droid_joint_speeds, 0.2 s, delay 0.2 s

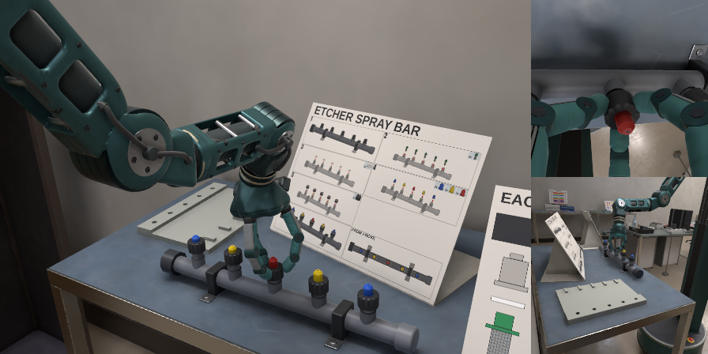R joints -22 26 60 25 -79 107, 489 175 87, 0 -25 -97, 4 -97 25, 25, tips 0 -19 151, 19 11 152, -17 10 152. Torso joints 834. Base. Camera 120 -509 556, 44 82 -37, 87 -49 -6

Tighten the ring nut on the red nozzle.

[-0.03, -0.01, 0.02, -0.64, 0.38, 1.73, 0.94, 0.000, 0.000, 0.000, 0.000, 0.000, 0.000, -0.006, 0.006, 0.009, 0.000, 0.000, 0.000, 0.00]
